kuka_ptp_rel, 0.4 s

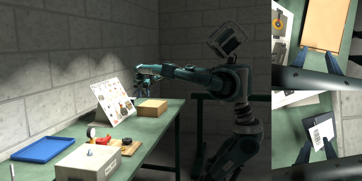R joints 94 18 -104 56 -113 45 -41, 751 -134 101, 72 6 -69, 68 5 73, 33. L joints 108 23 -108 62 -53 77 -55, 583 98 156, -1 -36 -93, -100 -2 1, 47. Torso joints 352. Base. Camera -92 1714 509, 41 -90 -18, -91 -41 -4

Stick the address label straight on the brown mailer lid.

R: PTP_REL {A1 -2.02, A2 -3.20, A3 0.73, A4 -6.94, A5 2.03, A6 -1.80, A7 -4.20}
